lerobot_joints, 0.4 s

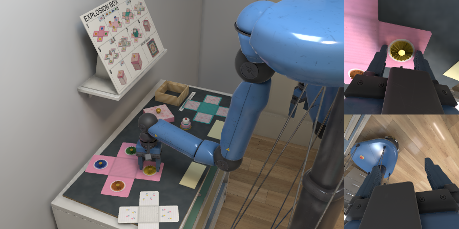R joints 36 -13 126 0 -112 -36, 289 -369 966, 0 0 -100, 0 -100 0, 94. L joints 27 1 100 0 -101 -69, 400 380 900, 0 0 -100, -67 -74 0, 58. Torso joints 800. Base. Camera -498 863 1881, 68 -45 -58, -54 -84 1
{"right_j1.pos": 36.3, "right_j2.pos": -13.4, "right_j3.pos": 125.8, "right_j4.pos": 0.0, "right_j5.pos": -112.4, "right_j6.pos": -36.3, "right_grip.pos": 100, "left_j1.pos": 27.3, "left_j2.pos": 0.6, "left_j3.pos": 100.0, "left_j4.pos": 0.2, "left_j5.pos": -100.7, "left_j6.pos": -69.4, "left_grip.pos": 62, "t1.pos": 800.0, "forward.pos": 0.0, "left.pos": 0.0, "turn_left.pos": 0.0}

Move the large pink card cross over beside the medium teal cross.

{"right_j1.pos": 36.3, "right_j2.pos": -13.4, "right_j3.pos": 125.8, "right_j4.pos": 0.0, "right_j5.pos": -112.4, "right_j6.pos": -36.3, "right_grip.pos": 100, "left_j1.pos": 27.2, "left_j2.pos": 0.5, "left_j3.pos": 99.2, "left_j4.pos": 0.2, "left_j5.pos": -99.7, "left_j6.pos": -69.3, "left_grip.pos": 59, "t1.pos": 800.0, "forward.pos": 0.0, "left.pos": 0.0, "turn_left.pos": 0.0}
